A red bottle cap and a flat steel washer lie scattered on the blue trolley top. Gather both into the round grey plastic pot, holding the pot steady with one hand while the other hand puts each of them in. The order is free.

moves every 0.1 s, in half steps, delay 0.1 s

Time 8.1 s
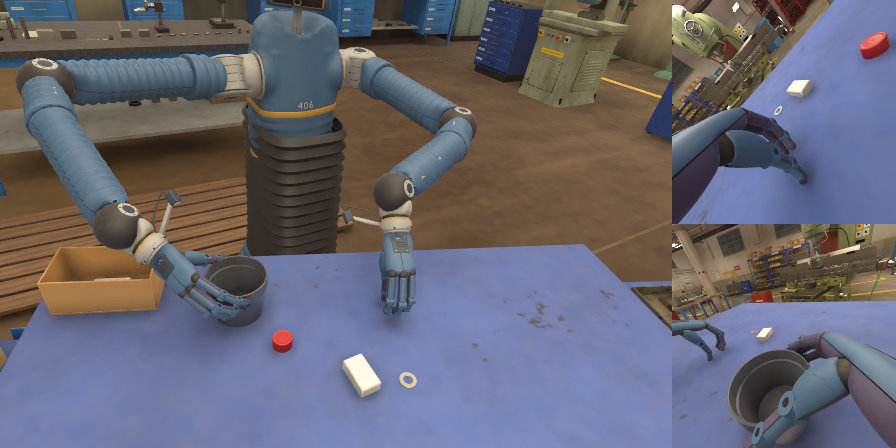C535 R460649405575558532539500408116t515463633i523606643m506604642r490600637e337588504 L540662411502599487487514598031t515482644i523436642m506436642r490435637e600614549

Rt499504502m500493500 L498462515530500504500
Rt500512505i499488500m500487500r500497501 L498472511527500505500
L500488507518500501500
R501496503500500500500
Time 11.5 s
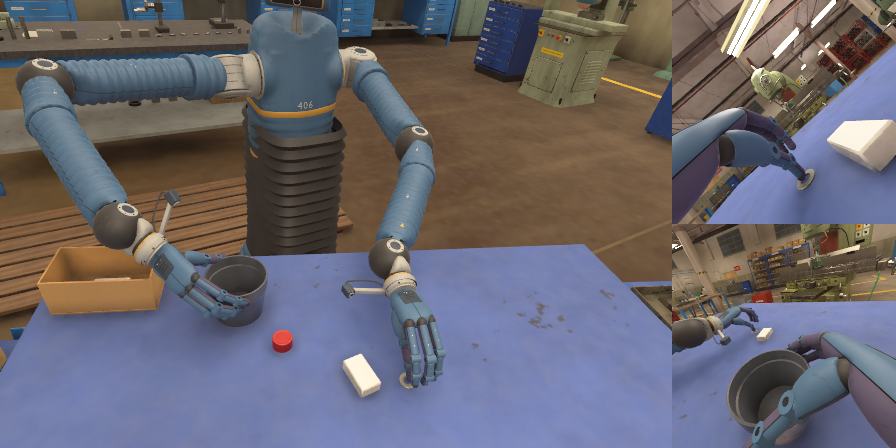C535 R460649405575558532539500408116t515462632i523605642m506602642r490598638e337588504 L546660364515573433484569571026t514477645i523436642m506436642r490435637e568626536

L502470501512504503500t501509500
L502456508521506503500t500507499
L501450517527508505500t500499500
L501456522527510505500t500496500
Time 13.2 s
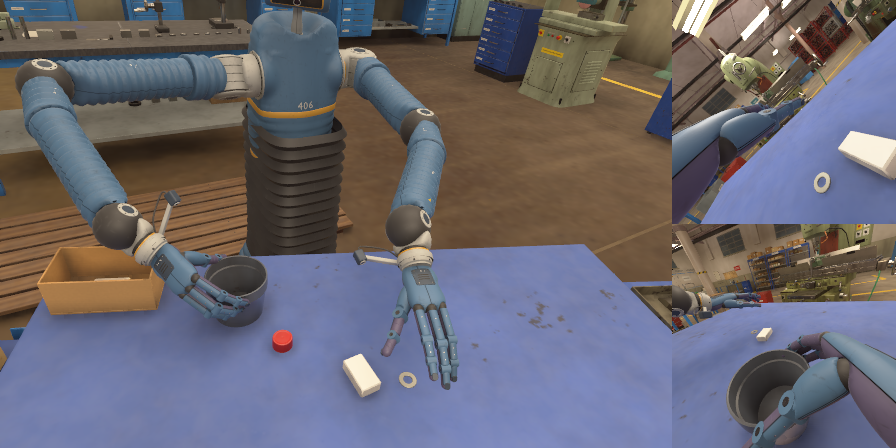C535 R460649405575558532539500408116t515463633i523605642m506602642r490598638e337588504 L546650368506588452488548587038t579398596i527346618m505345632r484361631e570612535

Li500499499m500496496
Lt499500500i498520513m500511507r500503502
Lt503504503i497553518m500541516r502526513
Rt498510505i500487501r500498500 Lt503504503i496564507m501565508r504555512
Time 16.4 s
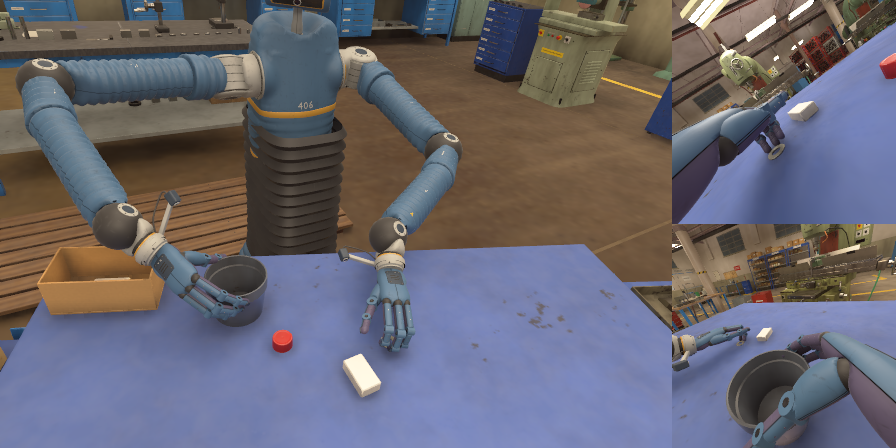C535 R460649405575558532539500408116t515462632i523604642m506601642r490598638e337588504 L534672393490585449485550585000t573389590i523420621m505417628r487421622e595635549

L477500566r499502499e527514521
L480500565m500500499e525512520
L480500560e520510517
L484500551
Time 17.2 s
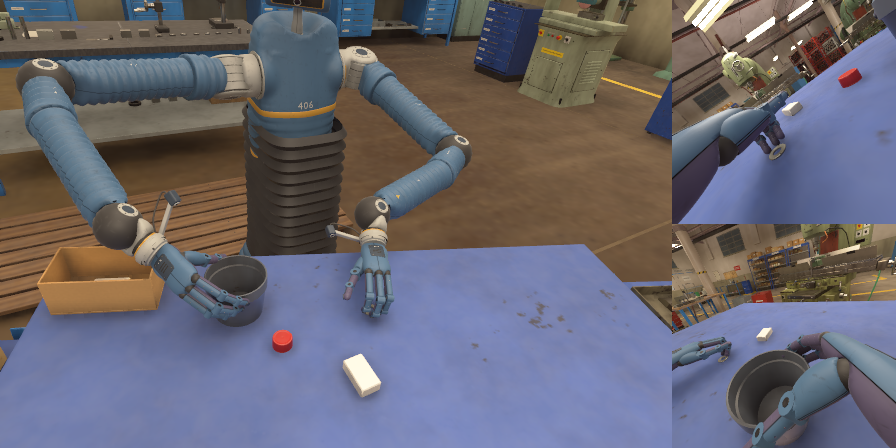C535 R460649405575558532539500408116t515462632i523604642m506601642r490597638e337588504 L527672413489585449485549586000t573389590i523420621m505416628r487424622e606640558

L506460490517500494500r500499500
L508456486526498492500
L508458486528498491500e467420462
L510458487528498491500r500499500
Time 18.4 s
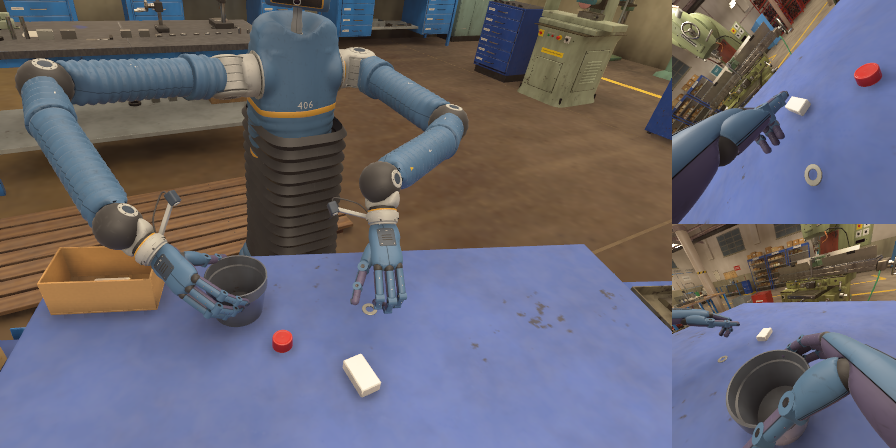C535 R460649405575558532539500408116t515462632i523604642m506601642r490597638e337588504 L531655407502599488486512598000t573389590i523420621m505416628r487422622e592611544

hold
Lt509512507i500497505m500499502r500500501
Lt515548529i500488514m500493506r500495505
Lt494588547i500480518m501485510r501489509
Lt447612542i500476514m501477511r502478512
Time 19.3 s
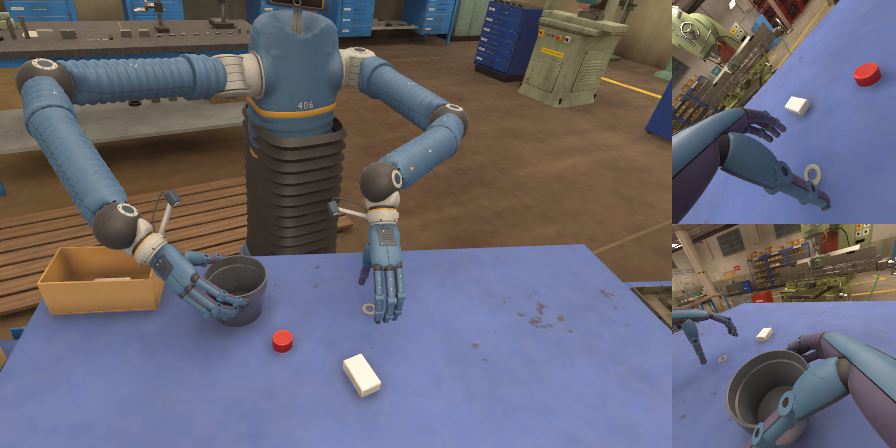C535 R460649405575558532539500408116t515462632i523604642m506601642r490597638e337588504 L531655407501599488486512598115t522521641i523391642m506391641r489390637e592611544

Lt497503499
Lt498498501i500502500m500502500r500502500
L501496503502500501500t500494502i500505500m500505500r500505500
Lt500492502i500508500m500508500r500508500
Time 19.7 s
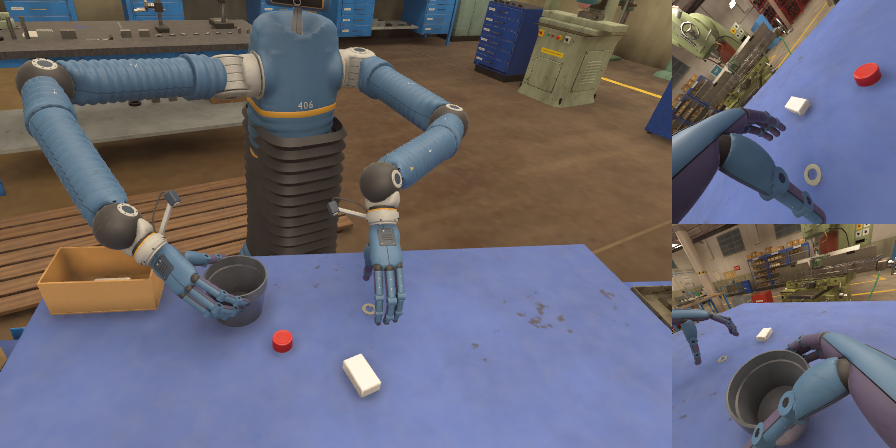C535 R460649405575558532539500408116t515462632i523604642m506601642r490597638e337588504 L531655407501599488486512598116t515526639i523389642m506389642r490389637e592611544

L502496504504500500500t500491501i500510500m500510500r500510500
L502496504504500500500t500491502i500510500m500511500r500510500
L501496503504500500500t500492502i500510500m500511500r500510500
L501496503t500489501i500510500m500510500r500510500
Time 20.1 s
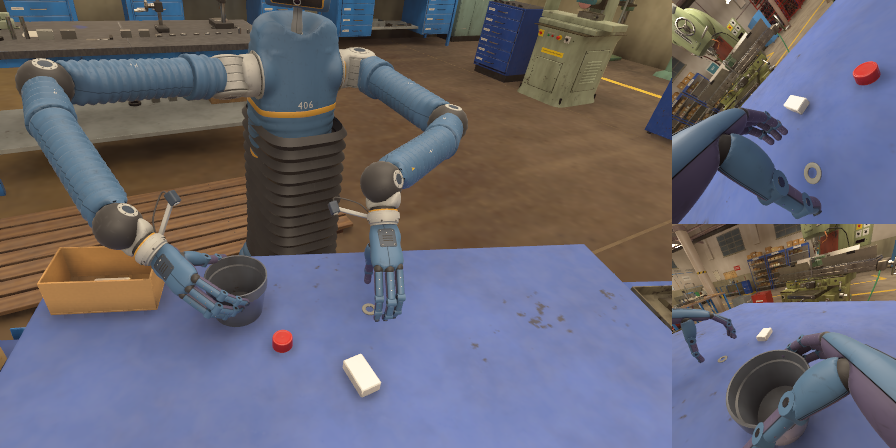C535 R460649405575558532539500408116t515462632i523604642m506601642r490597638e337588504 L531655408501600491486509599098t515515641i523401642m506401642r490401637e591611544

L501496503504500500500i500511500m500510500r500511500
Lt500496499i500511500m500510500r500511500
L501496503504500500500t500496500i500511500m500511500r500511500
L503496502504500500500t500495498i500510500m500511500r500510500
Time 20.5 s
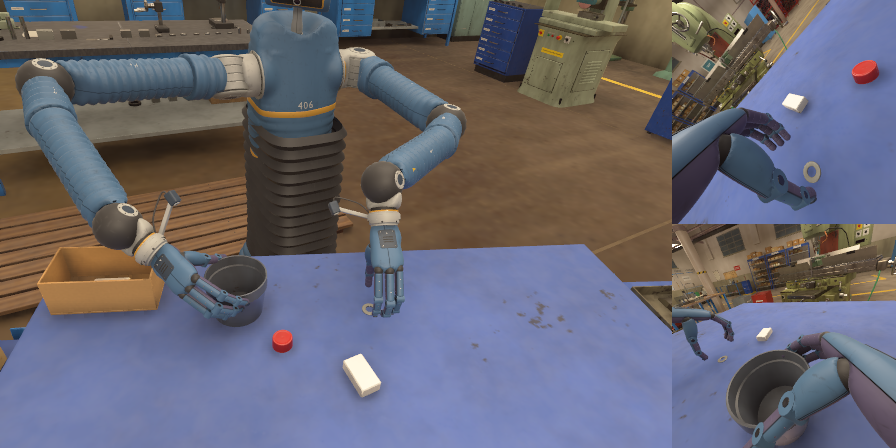C535 R460649405575558532539500408116t515462632i523604642m506601642r490597638e337588504 L531655408501600494486506599076t515506645i523415642m506415642r490415637e590610543

L502496504503500502500t500492499i500510500m500511500r500510500
L502496504503500502500t500493501i500511500m500510500r500511500
L502496504504500500500t500492501i500511500m500510500r500510500
Lt500491501i500505500m500505500r500505500
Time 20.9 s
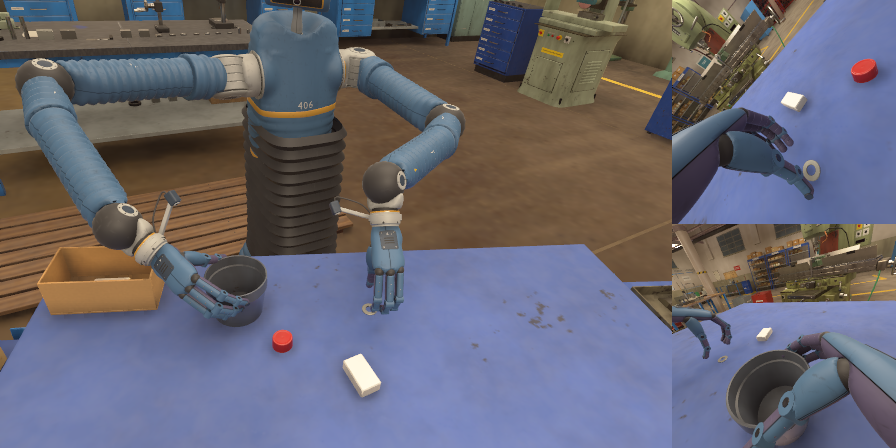C535 R460649405575558532539500408116t515462632i523604642m506601642r490597638e337588504 L532655408500600497486503599055t515499643i523429642m506429642r490429637e589610543

L501496503504500500500t500489501i500503500m500504500r500503500
Lt500489501
L501496503504500500500t500499500i500502499
L501498503504500500500t500496501i500504499m500502500
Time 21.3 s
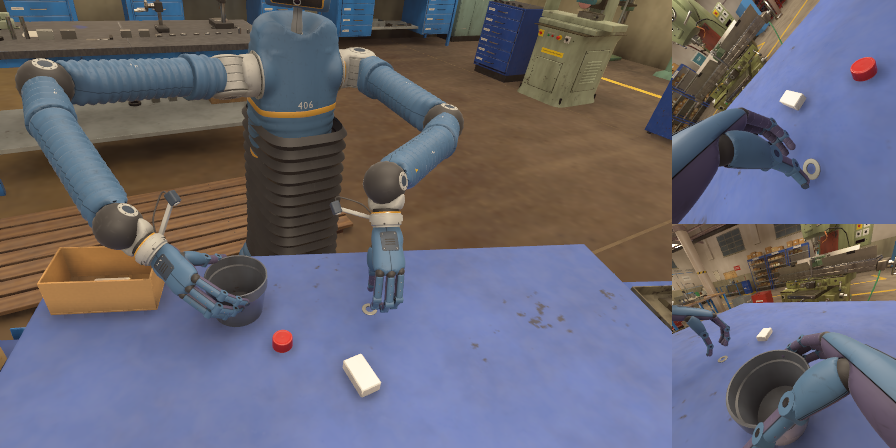C535 R460649405575558532539500408116t515462632i523604642m506601642r490597638e337588504 L532655408500600500486500599036t515486644i523436642m506436642r490435637e587610542

Lt500498500i501500500m501500500e482496491
L502496504503500502500t500496500i500499501m500499500
L502494504504500500500t500501500m500499500
L501496503504500500500t500496500i499502499m500501499
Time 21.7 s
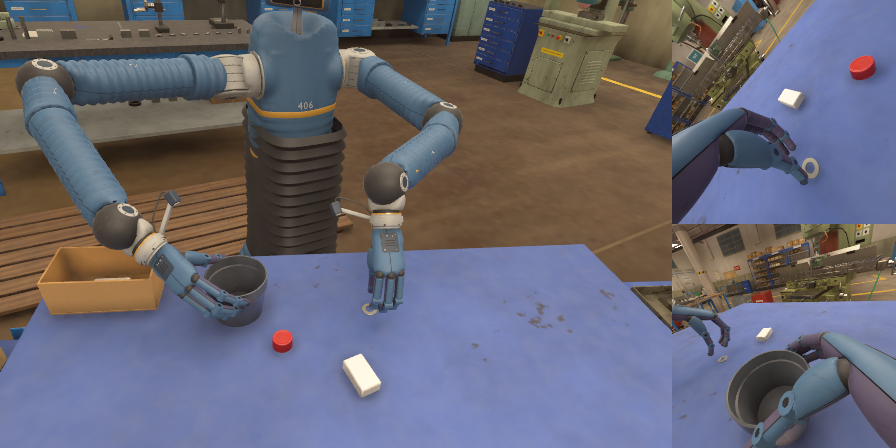C535 R460649405575558532539500408116t515462632i523604642m506601642r490597638e337588504 L532655408499600503486497599031t515483645i523437642m506436642r490435637e586609541

L500498504504500500500t499498500i500500499m500500499
L502498504504500500500i500499500m500499500
L502496504504500500500m500499501
L502496504
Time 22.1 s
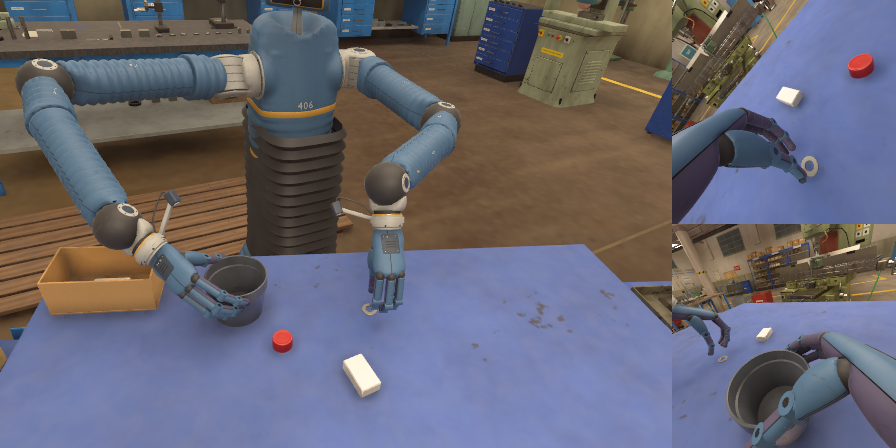C535 R460649405575558532539500408116t515462632i523604642m506601642r490597638e337588504 L532656409499600507486493599029t515481645i523437642m506436641r490435637e585609540

L501496503503500502500
hold
L501496503503500499500
hold
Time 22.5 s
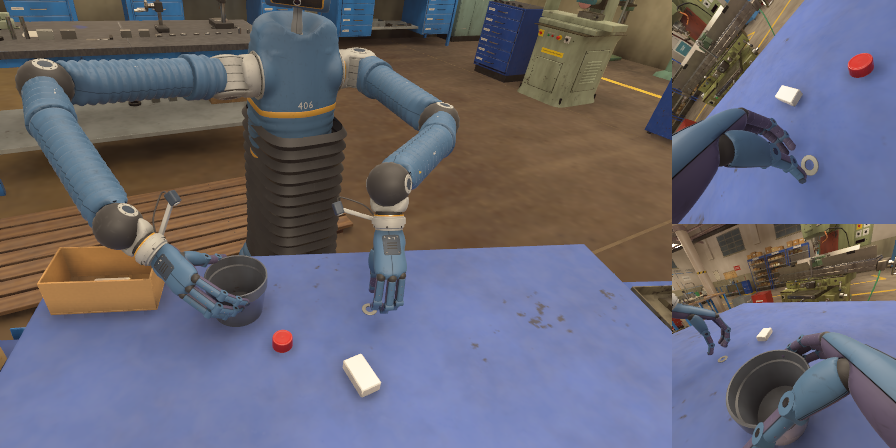C535 R460649405575558532539500408116t515462632i523604642m506601642r490597638e337588504 L532656409498600509486491599030t514481645i523436642m506436642r490435637e584608540

hold
L500510504
L500524504
L500532504
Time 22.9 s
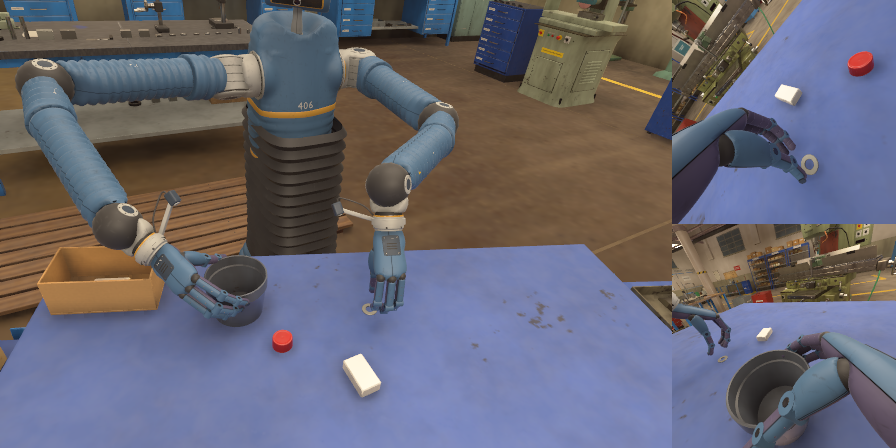C535 R460649405575558532539500408116t515462632i523604642m506601642r490597638e337588504 L532656409499600510486490599030t514481645i523436642m506436642r490435637e583609540

L501528503
L501522503
L500514504
L499506513
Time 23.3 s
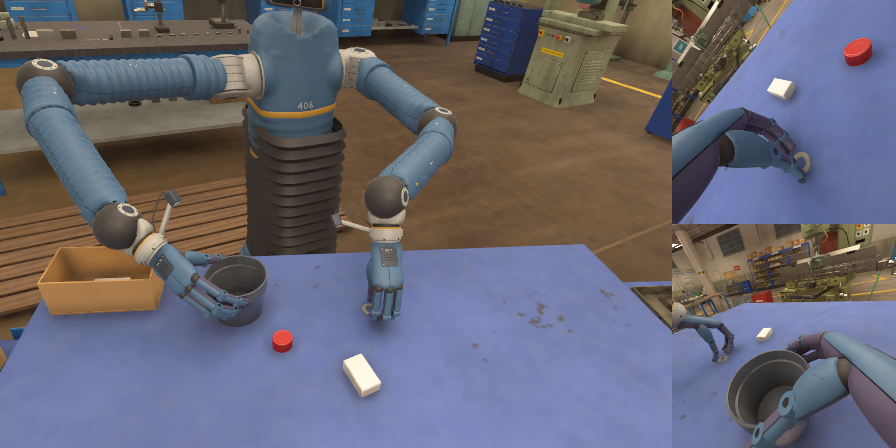C535 R460649405575558532539500408116t515462632i523604642m506601642r490597638e337588504 L532663409499599510486490599030t514481645i523436642m506436642r490435637e583613540

L497500524
L497500540i501500500e522504511
L495500551e532502517
L494500564e540506522
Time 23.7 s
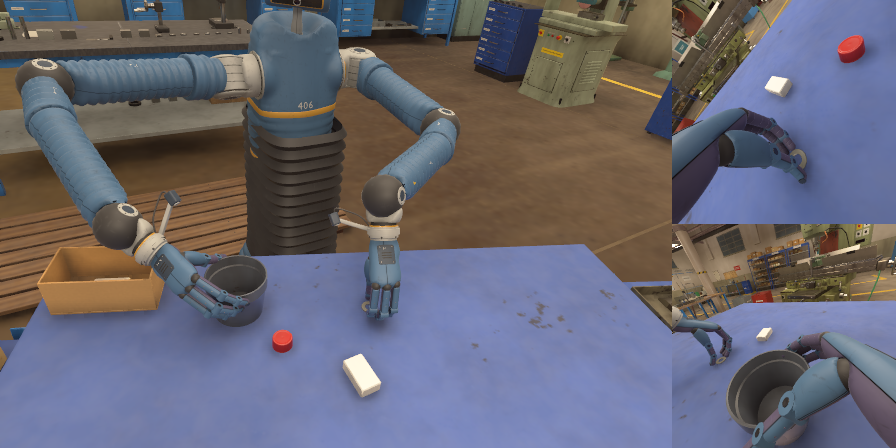C535 R460649405575558532539500408116t515462632i523604642m506601642r490597638e337588504 L531664413499600509486491599030t514481645i523436642m506436642r490435637e587613542

L492500572e542508523
L490500578i500500501e543508526
L490500578e542508527
L490500578e537506524
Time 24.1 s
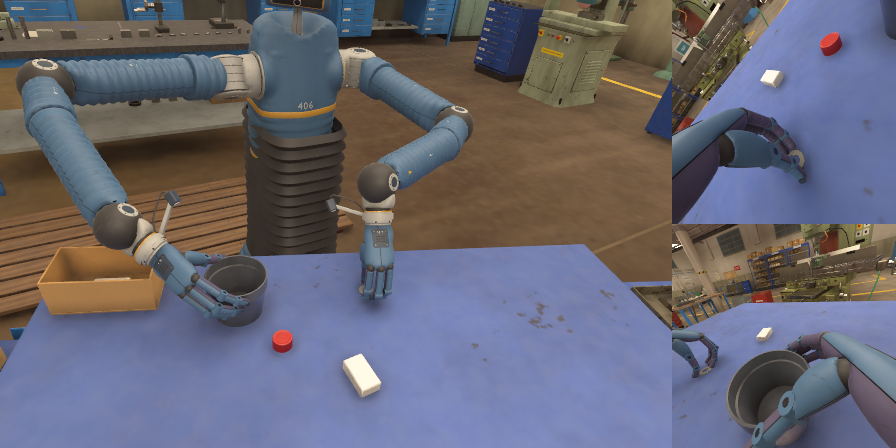C535 R460649405575558532539500408116t515462632i523604642m506601642r490597638e337588504 L529664427499600509486491599030t514481645i523436642m506436642r490435637e599613548

L490500578
L489500580i499500500
L489502580
L492500576e527504521
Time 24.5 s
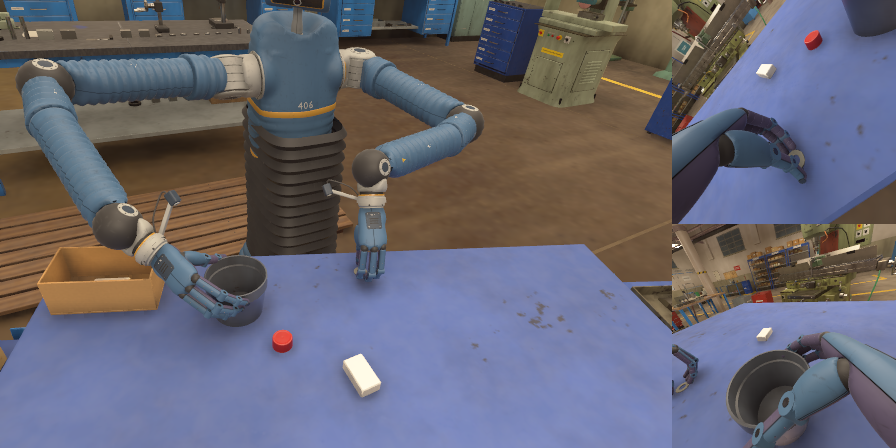C535 R460649405575558532539500408116t515462632i523604642m506601642r490597638e337588504 L527664442499600509486491599030t514481645i523436642m506436642r490435637e608614554

L494500569e524502519
L495500555e517504515
L496500542e509506508
L496500526i501500501e502504501
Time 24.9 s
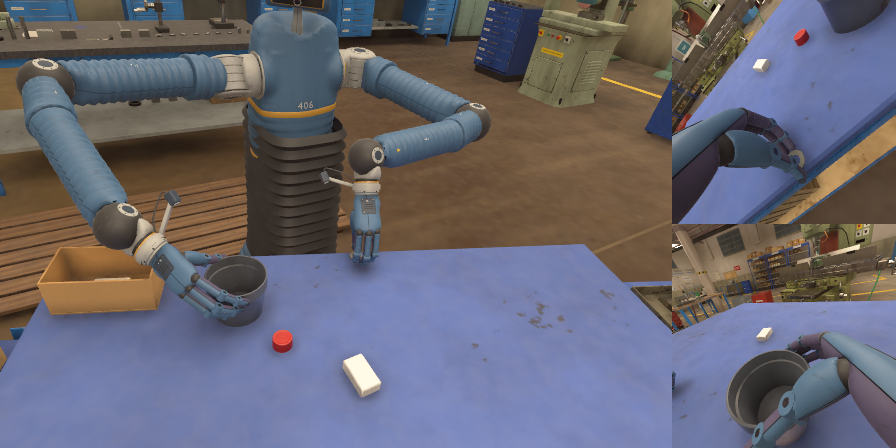C535 R460649405575558532539500408116t515462632i523604642m506601642r490597638e337588504 L525664456499600509486491599030t514481645i522436642m506436642r490435637e615614560

L499500513
hold
hold
hold
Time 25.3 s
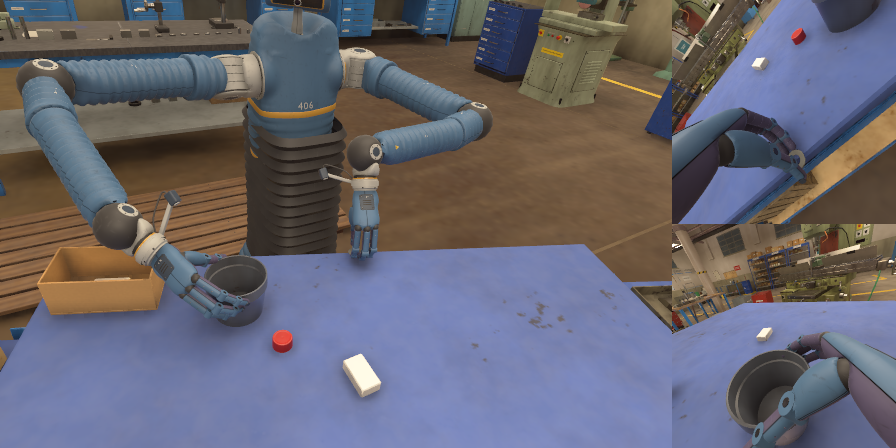C535 R460649405575558532539500408116t515462632i523604642m506601642r490597638e337588504 L525664459499600509486491599030t514481645i523436643m506436642r490435637e616614561

L502494501
L502488501497500501500
L501486510487500499500
L500488519473500495500i500500499
L499496525465500496500
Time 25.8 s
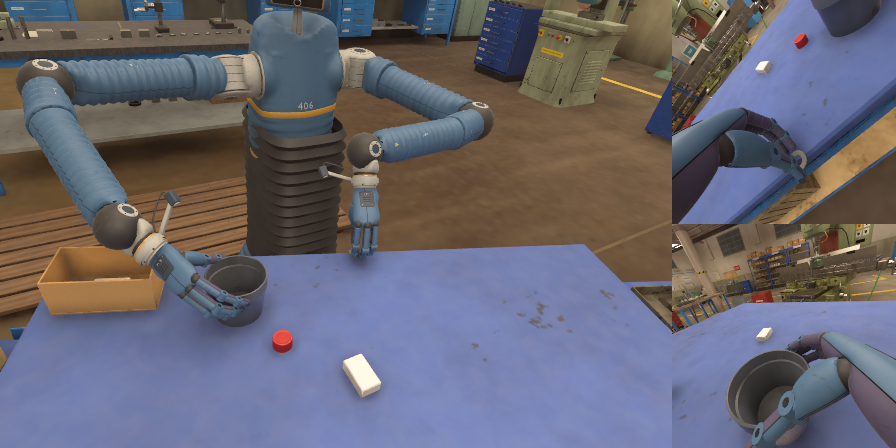C535 R460649405575558532539500408116t515462632i523604642m506601642r490597638e337588504 L525662459500600503486497599030t514481645i523436643m506436642r490435637e617614561

L497502528464500495500
L498506527464500495500e522526525
L497506524464500495500e519528523
L498506522465500496500e514534520
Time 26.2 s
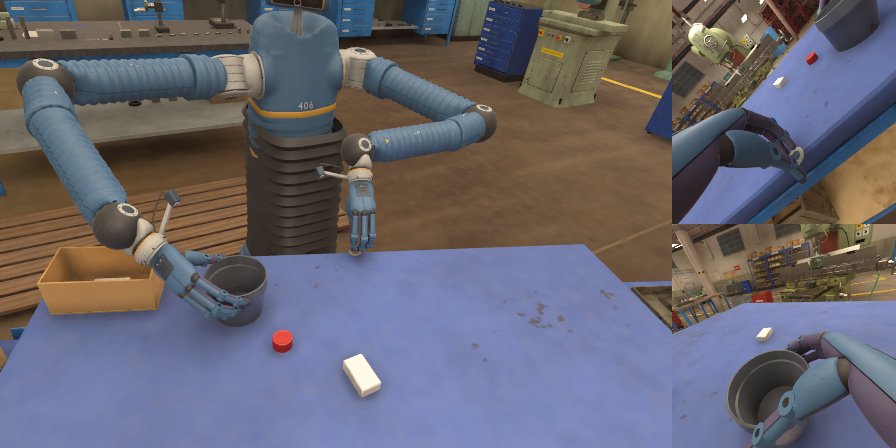C535 R460649405575558532539500408116t515462632i523604642m506601642r490597638e337588504 L525663463504597476487524596030t514481645i523436642m506436642r490435637e623618567

L496508519465500496500e511538516
L500508512463500496500
L499510509463500496500
L499508506464500495500
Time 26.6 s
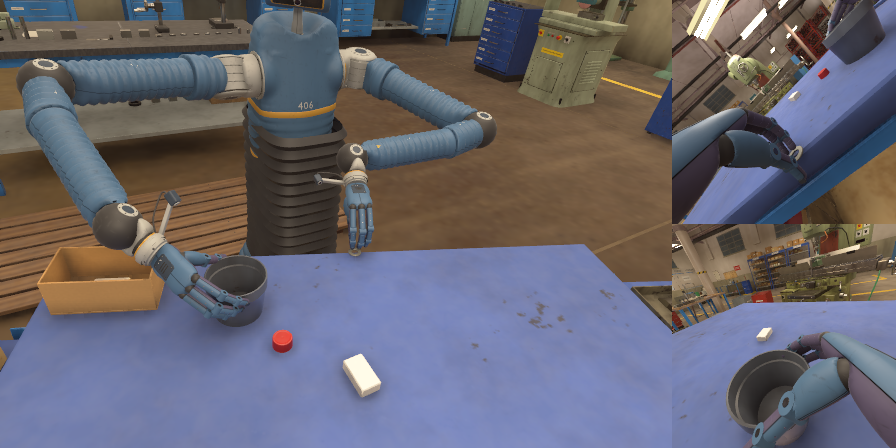C535 R460649405575558532539500408116t515462632i523604642m506601642r490597638e337588504 L524665465507587452488549587030t514481645i523436642m506436642r490435637e626625572

L500508504464500495500t500499500i500501500m500502500r500502500e498544511
L501508503464500495500i499501500m500501500
L502506501464500495500t501494500i499503499m500502499r500504500
L503510499465500496500t500498500i500502500m500503500r500502500
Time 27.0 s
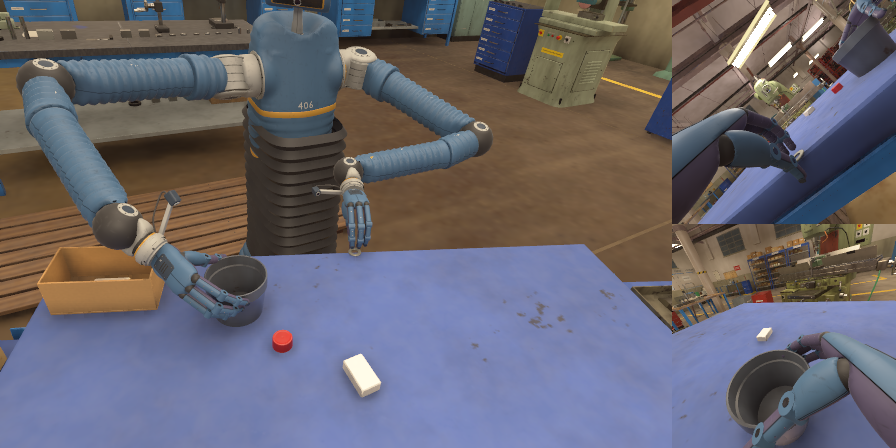C535 R460649405575558532539500408116t515462632i523604642m506601642r490597638e337588504 L524666464510572431490570571028t514480645i523437642m506437642r490437637e627634575

L503510499463500496500t500499500i500501500m500501500r500502500e491550511
L503514499463500496500t500495500i500503499m500503499e488548509
L500516500465500496500t500499500i500501501m500501500e487548506
L500510500479500497500t500497500i500501500m500501500
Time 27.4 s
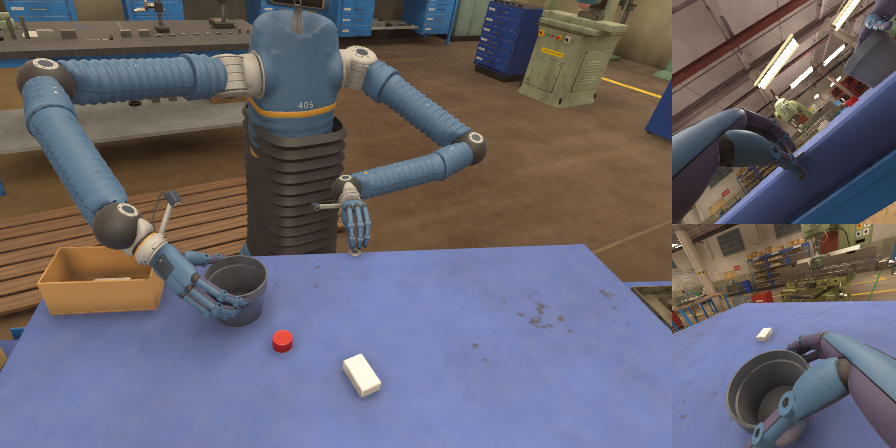C535 R460649405575558532539500408116t515462632i523604642m506601642r490597638e337588504 L524667463511551415493586551020t515475645i523440641m506440641r490440637e626644578

Lt500502500i500500501
hold
Lt500500499i500501500m500501500r500502500
Lt500496499i500504500m500505500r500505500
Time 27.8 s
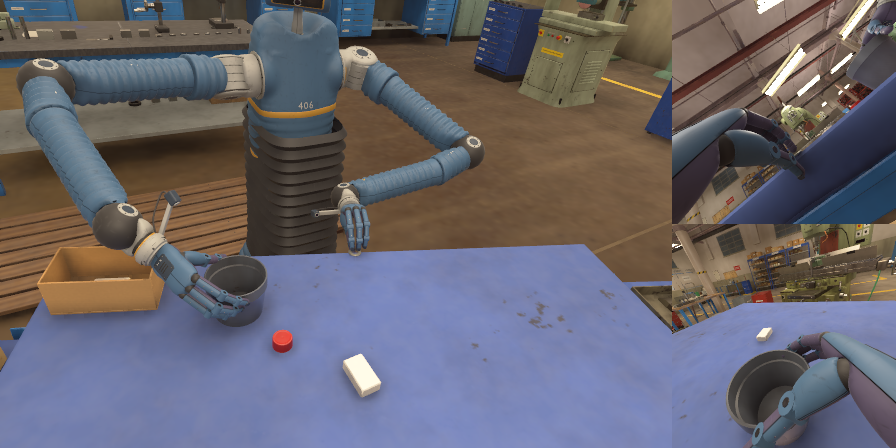C535 R460649405575558532539500408116t515462632i523604642m506601642r490597638e337588504 L524668462512546412494589545021t515476645i523440642m506440642r490440637e625648579

L501498503498500499500i500505500
Lt500495500i500505500m500505500r500505500
Lt500495500i500505500m500501500r500505500
Lt500495500i500500499m500500499r500505500
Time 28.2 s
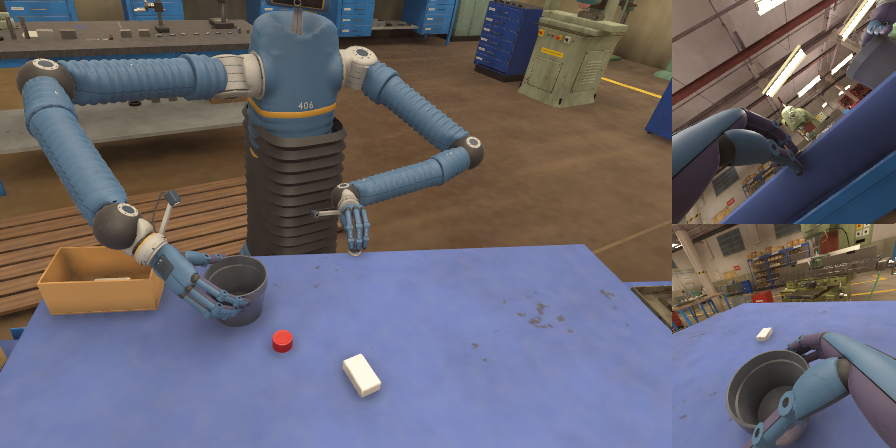C535 R460649405575558532539500408116t515462632i523604642m506601642r490597638e337588504 L524668462512545412494589545010t515470644i523445643m506445642r490446637e625648579

Lt500501500i500502500m500501500r500504500
Lt500496500i499505498m500503499
Lt500491500i499508498m500504499
Lt501486499i499509496m500505498
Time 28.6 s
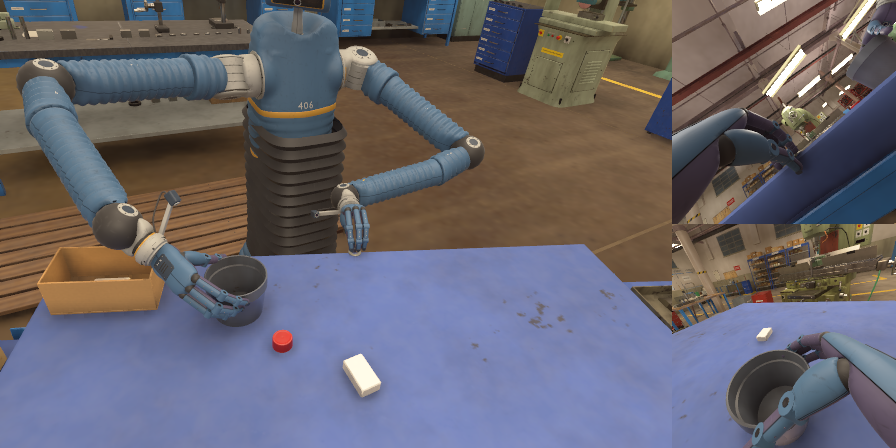C535 R460649405575558532539500408116t515462632i523604642m506601642r490597638e337588504 L524668462512545412494589545008t515468644i523446643m506445642r490451637e625648579

Lt501488499
Lm500506498r500501500
L502498504i498508497
L501498505
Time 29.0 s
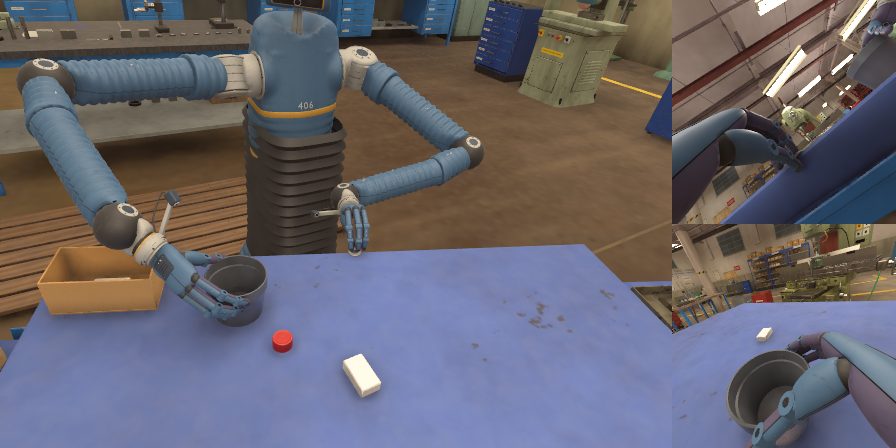C535 R460649405575558532539500408116t515462632i523604642m506601642r490597638e337588504 L524668462512545411494589544005t515466644i524446642m506444643r490451637e625648579

L501496505m499506497
L499494506
L499490506
L500488504
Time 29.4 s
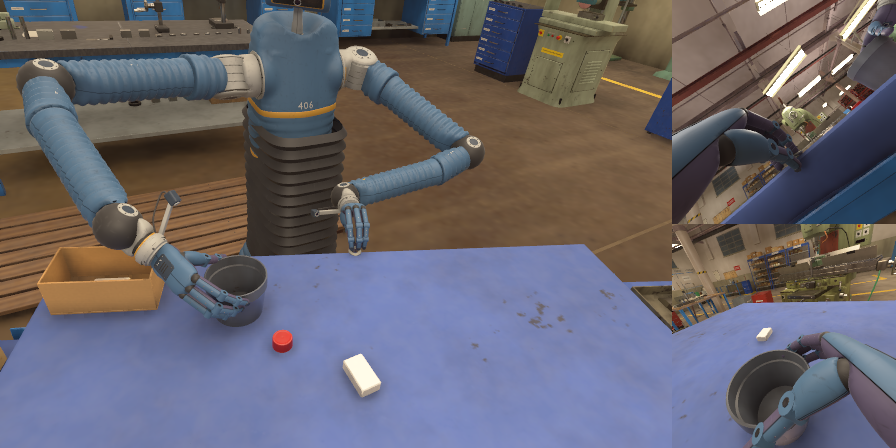C535 R460649405575558532539500408116t515462632i523604642m506601642r490597638e337588504 L524667463512545411494589544004t515465644i523446642m506445642r490452637e625648579

L502484504
L503478499t501490499i498509497m500506498r500501500
L502470492e497482489
L503462476t501491499i499509497m500506498r500502500e492476481
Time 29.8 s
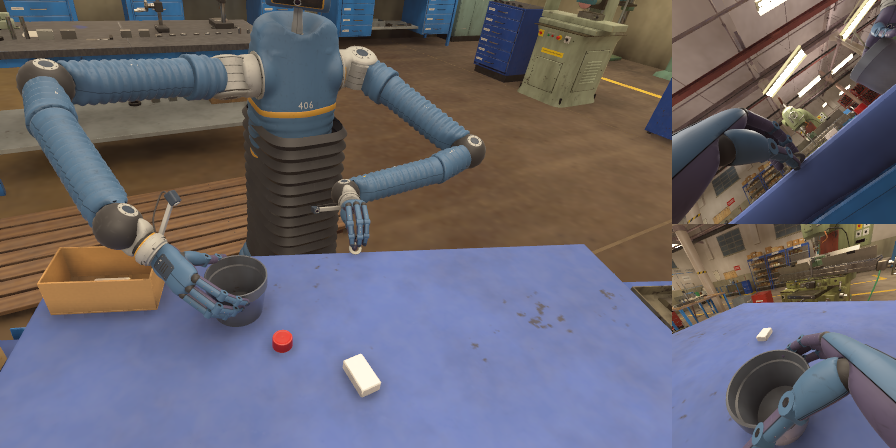C535 R460649405575558532539500408116t515462632i523604642m506601642r490597638e337588504 L525664463512545412494589545000t515462644i523448642m506447642r490452637e626647579

L506456459e488474477
L508460451e487478476
L509466454e488480477
L504478474e490490485
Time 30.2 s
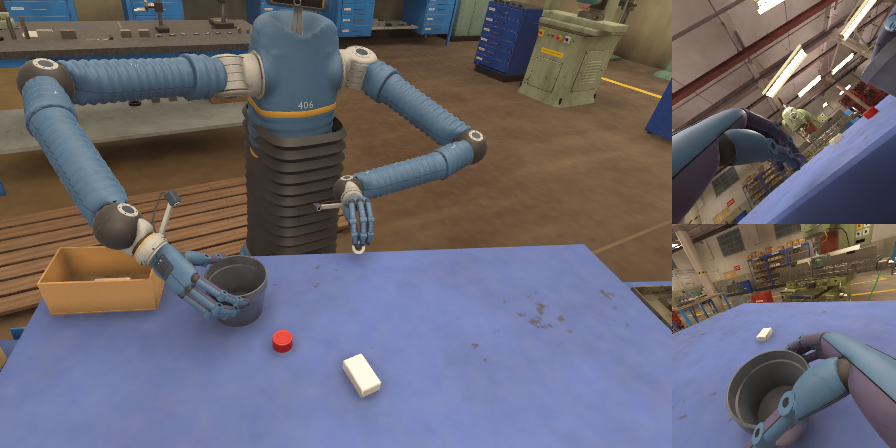C535 R460649405575558532539500408116t515462632i523604642m506601642r490597638e337588504 L526657454512545412494589545000t515463644i523449642m506447642r490454637e625642576

L501490494e493498491
L501494503
hold
hold
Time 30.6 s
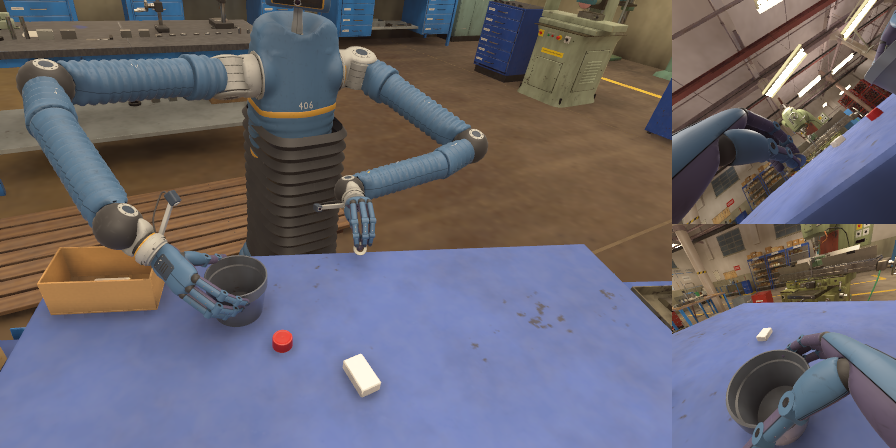C535 R460649405575558532539500408116t515462632i523604642m506601642r490597638e337588504 L526655452512545412494589545000t515463644i523449642m506447642r490454637e624640574

L490478497504502500500t502492499i498506498
L481458489512504500500t501494499e490464478
L470434480522508499500i499506498m500504498e486434466
L460422474529510499500t501494500i499505498e481414458
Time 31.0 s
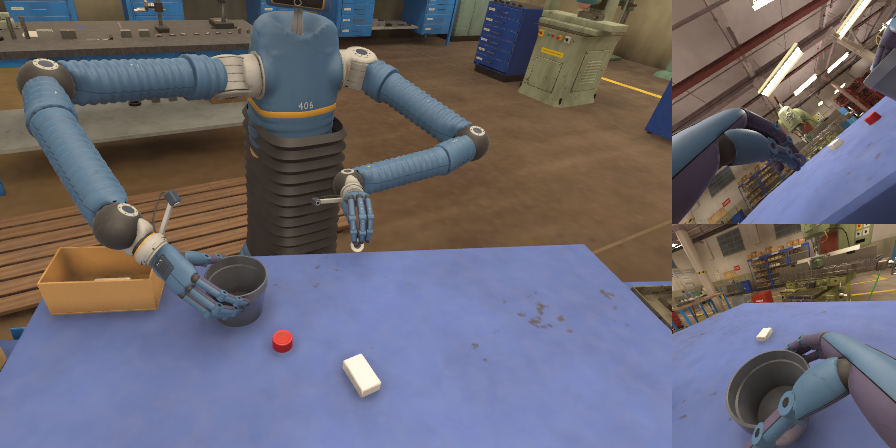C535 R460649405575558532539500408116t515462632i523604642m506601642r490597638e337588504 L523650450510550414495586550000t515464644i523449643m506448642r490454637e623636572

L448422466532512498500t501494500m500503499e470404449
L439428461534514497500t501495500i499504498e458402445
L435442457536514498500e448406443
L432450454536514498500e438412444
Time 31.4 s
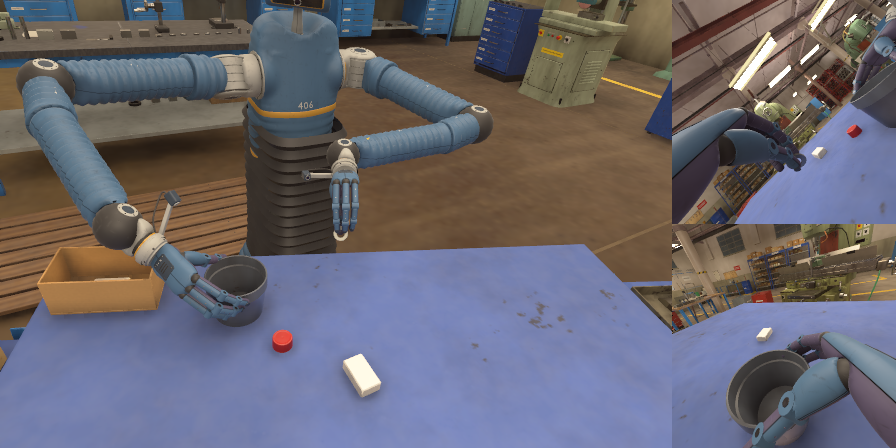C535 R460649405575558532539500408116t515462632i523604642m506601642r490597638e337588504 L511637442504569428502572569001t515464644i523449643m506448642r490454637e618617563

L430460453536514498500e430418446
L428466452536514498500e419428445
L427478451536514498500e410440444
L426482449536514498500e402446446
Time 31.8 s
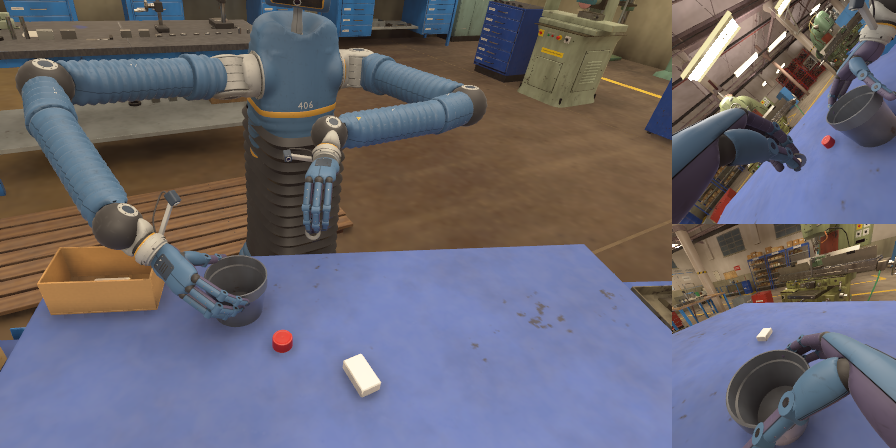C535 R460649405575558532539500408116t515462632i523604642m506601642r490597638e337588504 L496631432499586448511551585001t515464644i523449643m506448642r490454637e604599552

L424482448534514497500t501496499e392452447
L421486446534512497500
L417492443534512497500
L414494441533512499500
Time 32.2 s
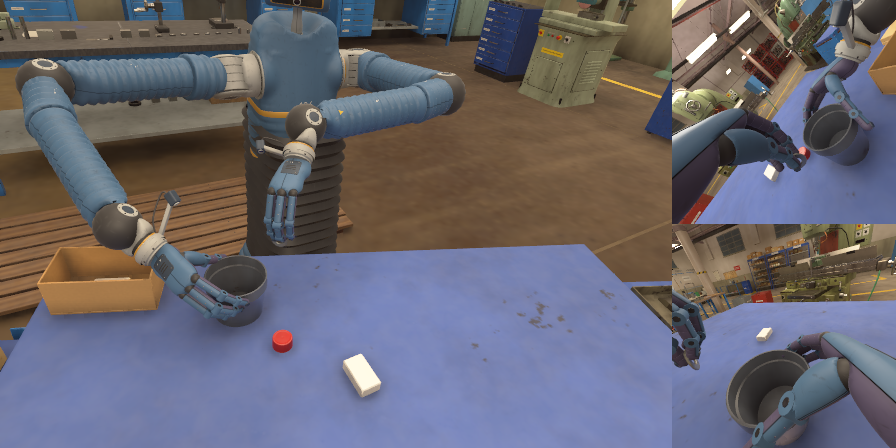C535 R460649405575558532539500408116t515462632i523604642m506601642r490597638e337588504 L479630421498596473520527594001t515464643i523449642m506448642r490454637e583588541

L415512447526510499500e353522454
L426538456516508500500e370532464
L457564474507504500500
L488578493
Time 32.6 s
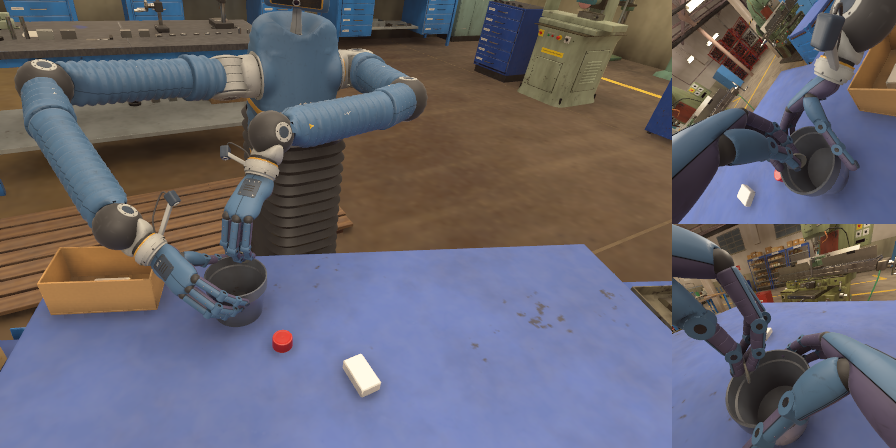C535 R460649405575558532539500408116t516462632i523604642m506601642r490597638e337588504 L462635411497600491527510596001t515464643i523449642m506448642r490454637e556590532

L505580503
R504494505 L504570505e490544497
L500558504
L500548504
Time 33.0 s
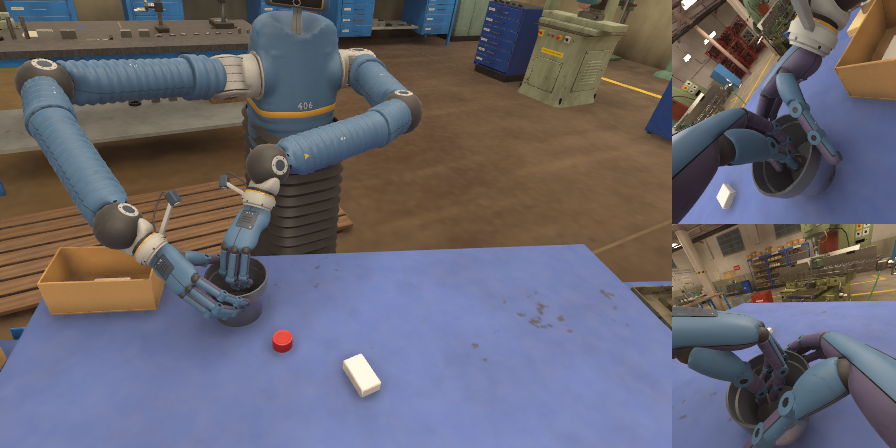C535 R460649405575558532539500408116t515462632i523604642m506601642r490597638e337588504 L462652411497600491527510596001t515464643i523449642m506448642r490454637e554599531

R498496503 L500538504
L502526504t500497500i500502499m500502499
L501510503t500499500i500501500m500501500
Lt500501500i499500500m500499500
